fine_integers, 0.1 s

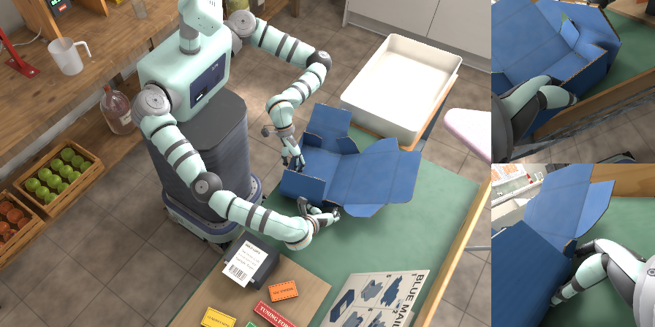R 646 -114 35, -52 67 -53, 85 45 -26, 81, tips 12 -11 103, 17 89 104, 4 90 105. L 461 -42 30, -19 -36 -91, -96 -12 24, 23, tips 18 -56 93, 18 -89 104, 4 -94 103. Base. Camera 884 -719 1175, -38 43 -82, 80 59 -6
64584,-11396,3499,-12356,-17663,-3528,8060,1195,-1054,10318,1665,8937,10406,371,8985,10523,46075,-4222,2963,20795,-17649,1314,2279,1814,-5623,9282,1791,-8896,10429,361,-9428,10316,0,0,0

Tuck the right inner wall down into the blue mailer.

62991,-10771,4641,-12092,-17399,-3511,8060,1272,-1036,10337,1758,8845,10402,376,8982,10523,46016,-4262,2584,20717,-17524,1143,1884,1780,-5944,9048,1784,-8892,10449,194,-9338,10444,2,3,6
